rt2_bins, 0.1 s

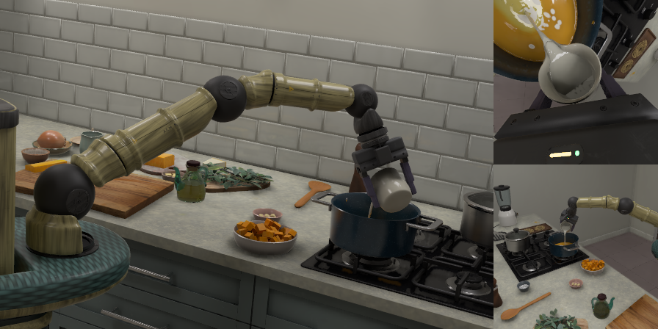R 758 -186 1092, 23 -41 -88, 84 -38 39, 77. Camera -531 -1431 1595, 56 79 -25, 83 -56 9

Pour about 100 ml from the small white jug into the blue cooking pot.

0 128 129 128 125 129 128 100
